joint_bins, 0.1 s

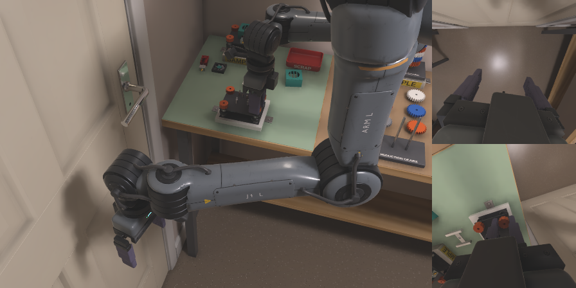R joints -10 1 -14 100 -68 -92 -101, 300 -101 73, 0 0 -100, -5 100 0, 23. L joints -10 -6 31 101 -27 -90 -4, 330 380 71, 0 0 -100, 0 -100 0, 94. Torso joints 786. Base. Camera -23 729 852, 33 -61 -72, -88 -47 0

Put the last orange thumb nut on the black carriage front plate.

129 131 125 126 129 131 130 50 128 128 128 128 128 128 128 255 128 128 128 128
